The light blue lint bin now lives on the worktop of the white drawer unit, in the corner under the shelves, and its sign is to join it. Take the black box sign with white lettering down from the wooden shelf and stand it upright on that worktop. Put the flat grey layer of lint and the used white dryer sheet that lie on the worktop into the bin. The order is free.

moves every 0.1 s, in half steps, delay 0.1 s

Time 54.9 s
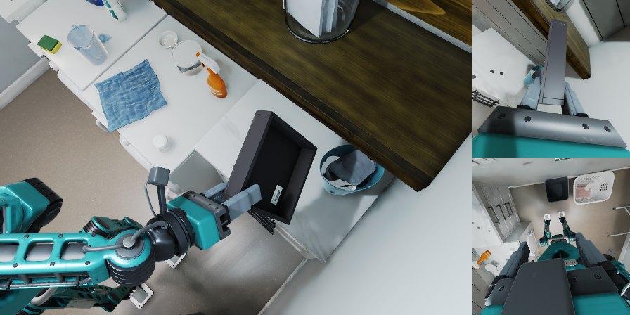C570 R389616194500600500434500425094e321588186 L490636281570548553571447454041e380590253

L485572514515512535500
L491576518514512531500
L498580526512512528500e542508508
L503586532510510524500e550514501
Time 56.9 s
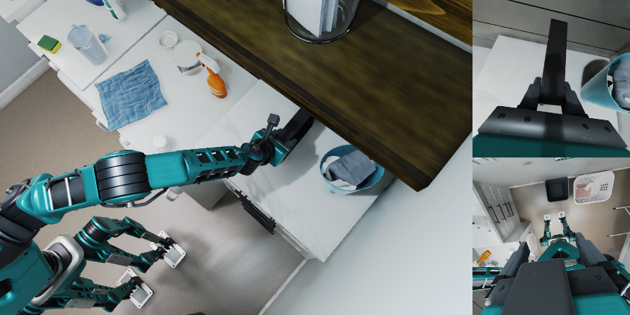C570 R389616194500600500434500425094e321588186 L515715338548571551573500431041e437625286

L536520535e512546546
L528512524e509536527
L519506515e506524508
Le504512500
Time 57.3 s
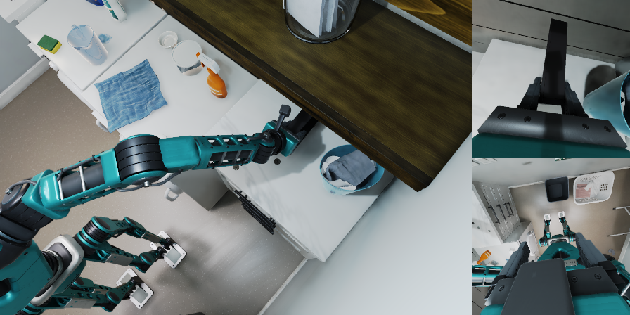C570 R389616194500600500434500425094e321588186 L522720345548571551573500431041e440635297

L503498501
hold
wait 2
L499500498
L499504498499500498500
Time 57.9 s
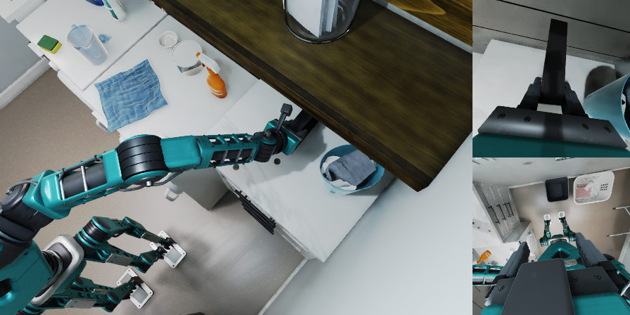C570 R389616194500600500434500425094e321588186 L523720346549571551573500431041e441637298

L500508500498500496500
L500512500
L500510500500500496500
L502508499
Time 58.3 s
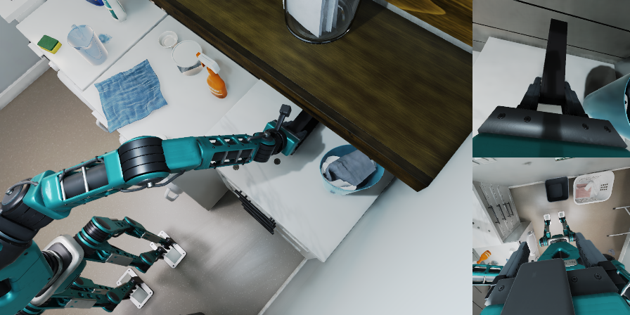C570 R389616194500600500434500425094e321588186 L523722346549571550573498431041e441638297

L500508500
L502508499
L500508500e504508494
L500508500e503508492
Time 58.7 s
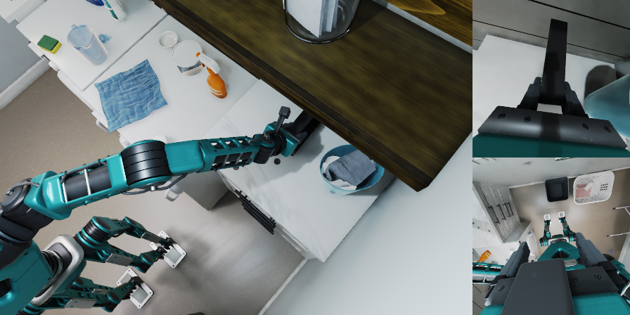C570 R389616194500600500434500425094e321588186 L523724346550570550572497431041e442640296

L500512500e502508490
L500500500e501498502
Le499496503
hold
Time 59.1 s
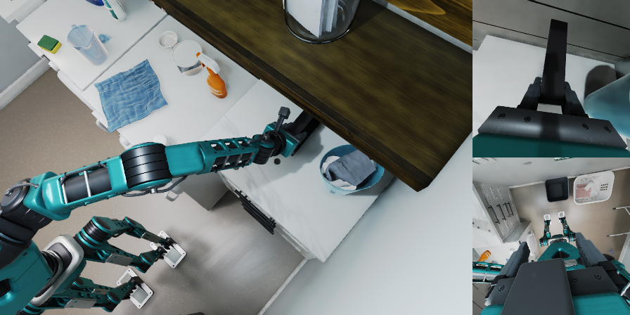C570 R389616194500600500434500425094e321588186 L523724346551570550572497431041e442640296

hold
hold
hold
L500502500498500501526
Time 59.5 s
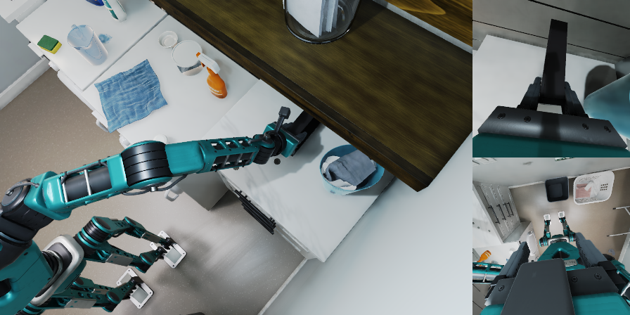C570 R389616194500600500434500425094e321588186 L523724346551570550572497431041e442640296

hold
hold
hold
hold
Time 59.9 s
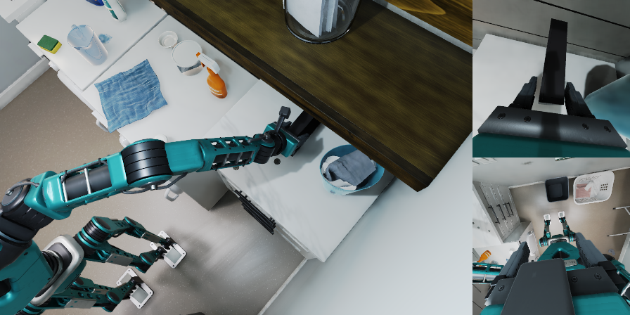C570 R389616194500600500434500425094e321588186 L523724346550571550572497431060e442640297

hold
hold
hold
L495494496
L491486491
